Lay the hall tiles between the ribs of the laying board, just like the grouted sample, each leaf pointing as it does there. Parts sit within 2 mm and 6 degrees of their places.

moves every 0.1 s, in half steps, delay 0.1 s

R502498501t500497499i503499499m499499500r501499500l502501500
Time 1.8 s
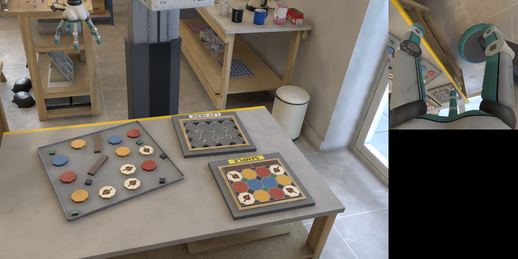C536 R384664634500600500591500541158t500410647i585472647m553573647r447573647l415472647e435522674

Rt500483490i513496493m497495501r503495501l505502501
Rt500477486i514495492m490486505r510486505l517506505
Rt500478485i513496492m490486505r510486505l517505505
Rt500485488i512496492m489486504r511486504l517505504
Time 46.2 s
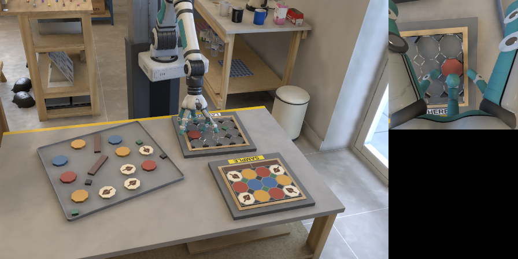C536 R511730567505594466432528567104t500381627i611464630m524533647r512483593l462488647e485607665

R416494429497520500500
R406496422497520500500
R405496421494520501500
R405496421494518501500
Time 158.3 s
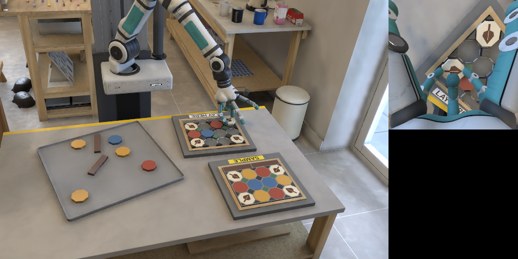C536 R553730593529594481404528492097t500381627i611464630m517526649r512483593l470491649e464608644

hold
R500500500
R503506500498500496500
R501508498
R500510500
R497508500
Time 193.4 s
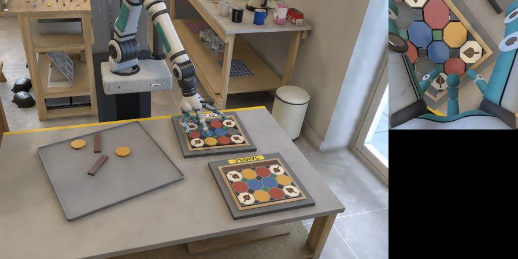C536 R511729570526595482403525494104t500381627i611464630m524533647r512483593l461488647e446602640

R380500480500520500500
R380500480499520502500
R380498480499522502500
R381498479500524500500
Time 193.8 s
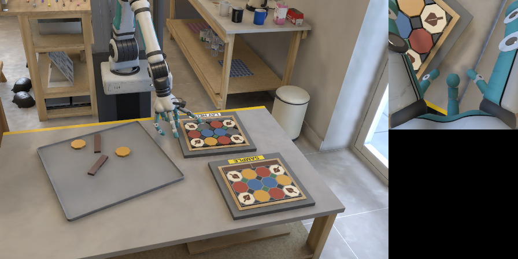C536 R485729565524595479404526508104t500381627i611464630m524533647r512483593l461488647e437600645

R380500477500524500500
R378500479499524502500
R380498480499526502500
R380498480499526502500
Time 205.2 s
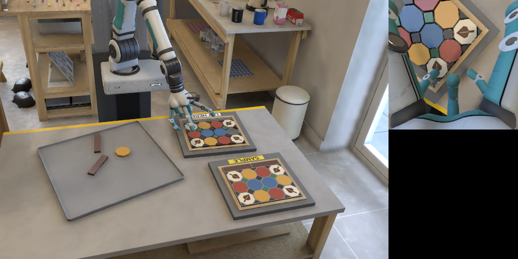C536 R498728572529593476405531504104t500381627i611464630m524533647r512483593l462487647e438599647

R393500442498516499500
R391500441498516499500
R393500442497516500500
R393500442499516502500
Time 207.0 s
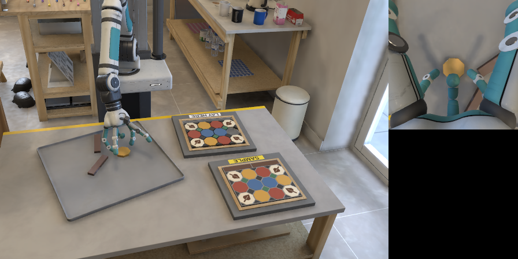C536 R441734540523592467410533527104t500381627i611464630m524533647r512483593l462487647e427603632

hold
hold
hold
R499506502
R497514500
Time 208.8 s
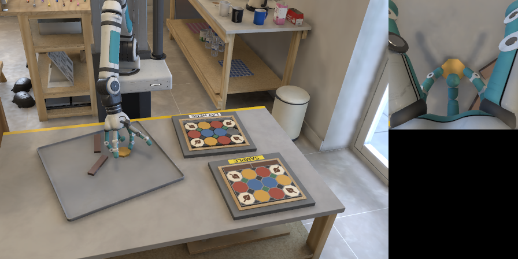C536 R442738540523592467410533527097t500381627i611464630m519525648r512483593l471490648e427604629

hold
Rm493495498l508506497
hold
hold
R499486502
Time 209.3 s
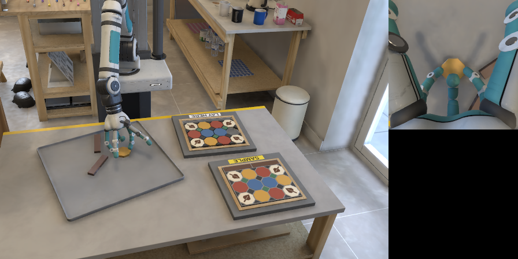C536 R442738540523592467410533527097t500381627i611464630m519524649r512483593l472489648e427604629

R503470503
R524460509498498499500
R547458518498494499500
R576464527500490500500
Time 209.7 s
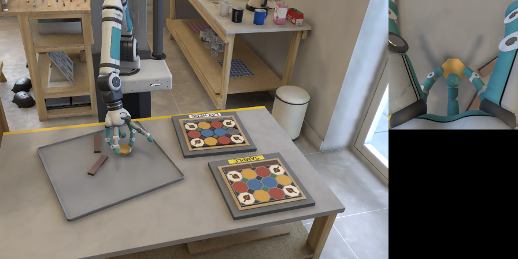C536 R444732541524591467410533527098t500381627i611464630m519525649r512483593l472490648e428603633

R598474535500488500500
R610484539500486500500
R611490541500486500500
R611494541500486500500
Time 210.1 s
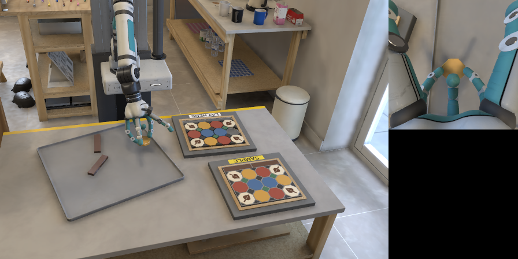C536 R468727549526591469407532518098t500381627i611464630m519525649r512483593l472490648e434600642

R611496538501484498500
R611498538500484497500
R611498538500486497500
R611498541501488498500
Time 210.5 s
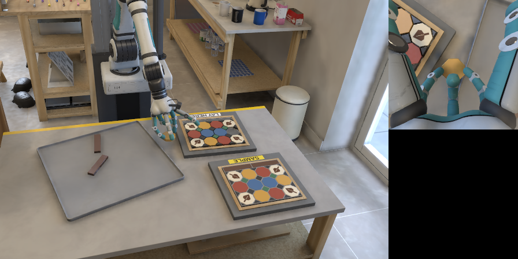C536 R490726556529591472406532508098t500381627i611464630m519525649r512483593l472490648e438601642

R610498539501488498500
R611496538500488497500
R611496538500490497500
R610498539500490500500
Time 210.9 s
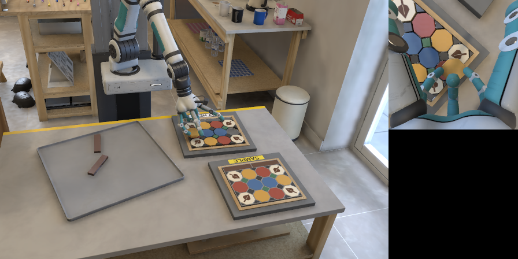C536 R515726565532591475405533500098t500381627i611464630m519525649r512483593l472490648e446602641

R610498539500490500500
R608498538500492497500
R600500535500494497500
R581504530
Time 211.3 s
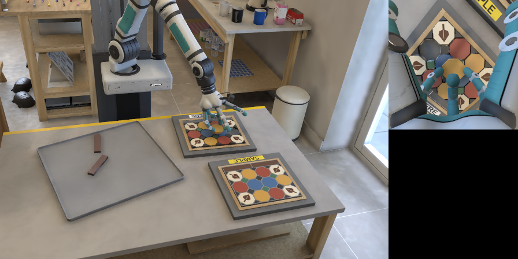C536 R540727574533591477406532493098t500381627i611464630m519525649r512483593l472490648e457606639

R562506525501498498500
R539504516
R522504508
R509504505498498499500
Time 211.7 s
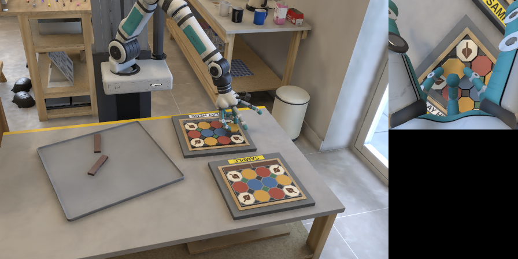C536 R556728579534592478406533492098t500381627i611464630m519525649r512483593l472490648e466610638

R500504503
R497502500
hold
R497498500
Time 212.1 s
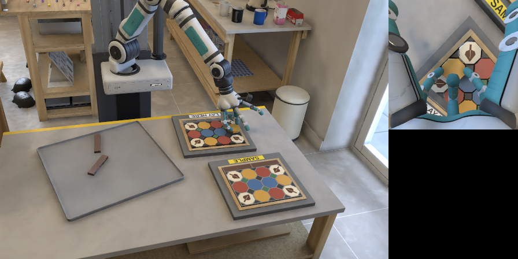C536 R557730579534591477406533491098t500381627i611464630m519525649r512483593l472490648e467611638

hold
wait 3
R494496501
hold
hold
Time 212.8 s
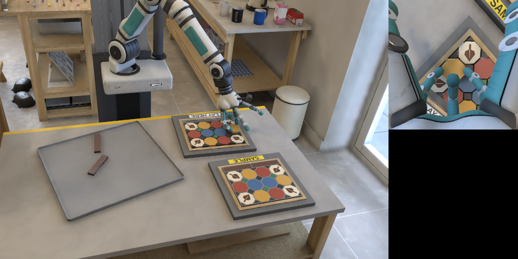C536 R556730579534591477406533491098t500381627i611464630m519525649r512483593l472490648e466611638

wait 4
R499502502500502500500
R500506503
R500508503500502500500
R499510502
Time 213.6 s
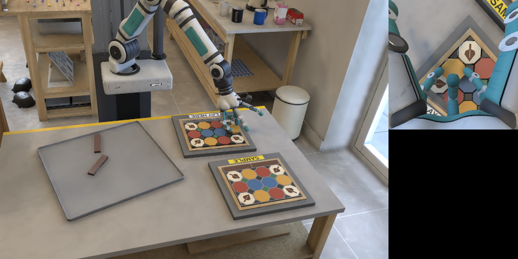C536 R556730579534591477406533492098t500381627i611464630m519525649r512483593l472490648e467611638

R497508500
R497504500
hold
R499498502
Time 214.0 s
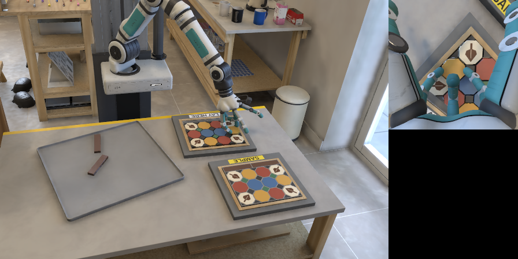C536 R556733579534591477406533492098t500381627i611464630m519525649r512483593l472490648e468612637

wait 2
Rm506509501l490497501
Rm510514503l485495503
Rl484494504
Rm511514502l484495502
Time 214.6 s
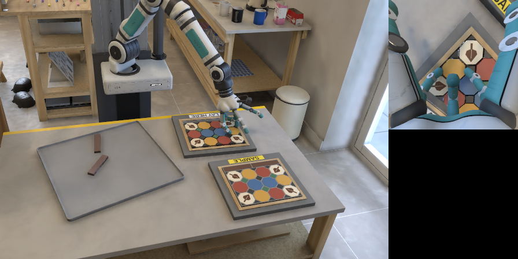C536 R556733579534591477406533492101t500381627i611464630m522529650r512483593l466489649e468612637

Rm510515501l486496501
Rm508515501l490497499
Rm507516500l490497499
Rm504516499l491497498
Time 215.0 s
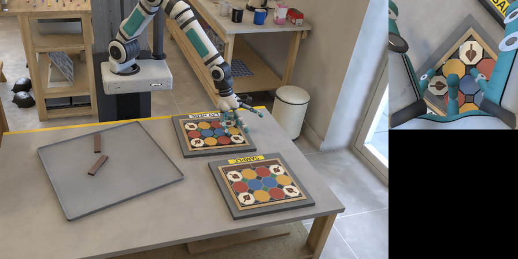C536 R557732579534591477406533492111t500381627i611464630m533541652r512483593l448483651e468612637

Rm501514498l490497498
Rm501510497l491497497
Rm501507497l493498498
Rm504506497
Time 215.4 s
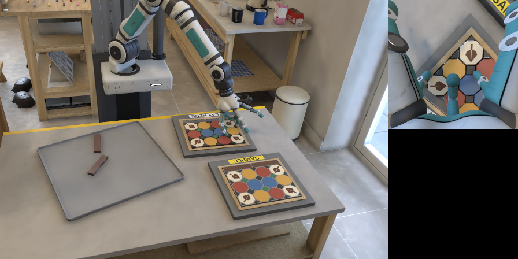C536 R557732579534591477406533492116t500381627i611464630m533549650r512483593l439480649e468612637

R496498502m508507498
R497486500m514509498
R494474498m517509498
R476476491500498500500m510507499
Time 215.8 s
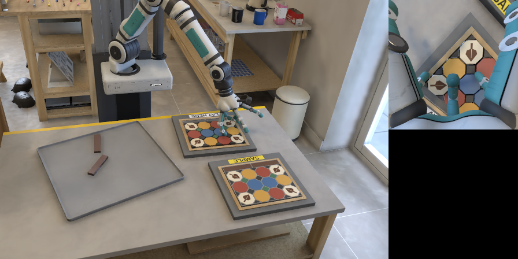C536 R556732580533591477406533492120t500381627i611464630m538553648r512483593l435479648e467611638

R451484481500494500500m499501500l499500499
R424490467500492500500m494498500
R403494458502492501500m494497500
R396496454502492501500m496498500l499500499
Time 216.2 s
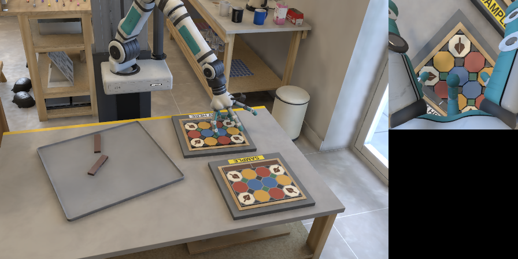C536 R546728575534591478406533489126t500381627i611464630m545558647r512483593l435479648e461608638

R394496453502492501500m498499500
R392498452500492503500
R390498452500492503500
R391498453500494503500
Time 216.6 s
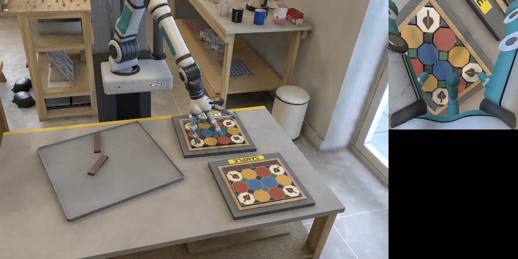C536 R520728563535592482407532483123t500381627i611464630m541556647r512483593l434479647e448604635

R392498452500496503500
R392500452500496503500
R392498452500496503500
R392498452500496503500
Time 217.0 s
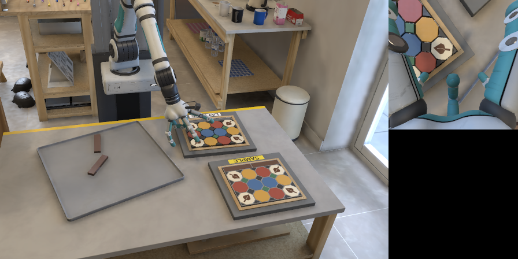C536 R499728553534592483407531480123t500381627i611464630m541556647r512483593l434479647e442604633

R392498452500496503500
R391500453500496503500
R391498453500496503500
R392498452500496503500
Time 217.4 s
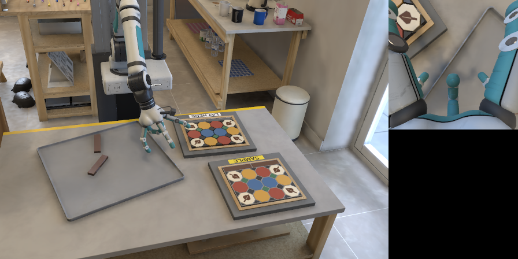C536 R475728542534593485407530477123t500381627i611464630m541556647r512483593l434479647e436605629

R392498452500496503500
R392500452500494503500
R392500452500494503500
R396502454500494503500
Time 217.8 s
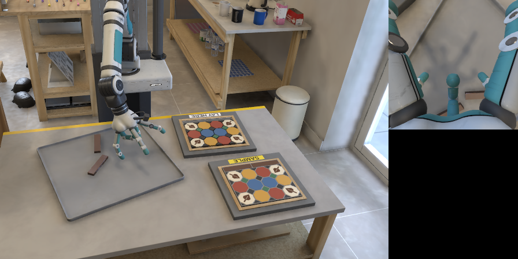C536 R448728530533593487408529472123t500381627i611464630m541556647r512483593l434479647e426609619

R401506457500494503500
R418514465500494500500
R439520474500496500500
R460520483499498502500
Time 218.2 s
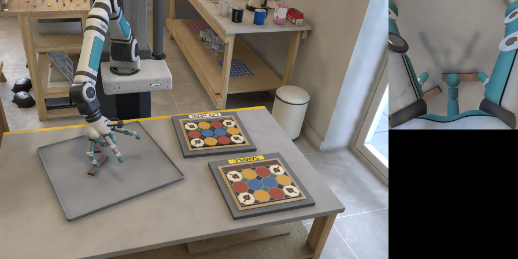C536 R428731521533594489410529468123t500381627i611464630m541556647r512483593l434479647e419615611

R478516492499498502500
R491508498
R497500500
hold
